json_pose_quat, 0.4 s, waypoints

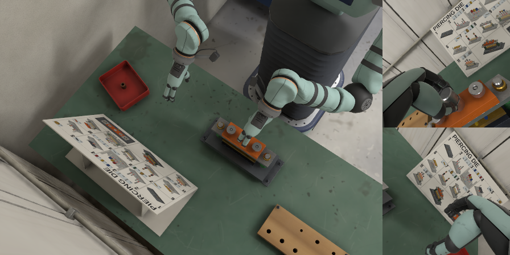R 605 -178 182, 0 0 -100, 100 1 0, 66, tips 12 0 104, 18 79 105, 3 78 106. L 603 63 158, 17 -12 -98, -98 -10 -16, 16, tips 11 -25 104, 19 -54 105, 3 -52 105. Base. Camera 957 218 1303, -23 -25 -94, -60 79 -6
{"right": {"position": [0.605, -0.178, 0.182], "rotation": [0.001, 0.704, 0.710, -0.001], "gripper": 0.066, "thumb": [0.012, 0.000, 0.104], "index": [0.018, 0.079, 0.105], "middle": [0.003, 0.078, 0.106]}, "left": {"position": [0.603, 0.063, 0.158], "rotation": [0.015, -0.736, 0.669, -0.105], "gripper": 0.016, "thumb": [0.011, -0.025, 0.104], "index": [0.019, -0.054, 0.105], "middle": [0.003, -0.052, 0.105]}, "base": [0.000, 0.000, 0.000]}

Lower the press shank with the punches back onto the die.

{"right": {"position": [0.603, -0.179, 0.183], "rotation": [0.000, 0.707, 0.707, 0.000], "index": [0.018, 0.079, 0.106], "middle": [0.003, 0.079, 0.106]}, "left": {"position": [0.602, 0.062, 0.158], "rotation": [0.016, -0.736, 0.670, -0.100], "gripper": 0.002, "thumb": [0.011, -0.026, 0.104], "middle": [0.003, -0.051, 0.105]}}
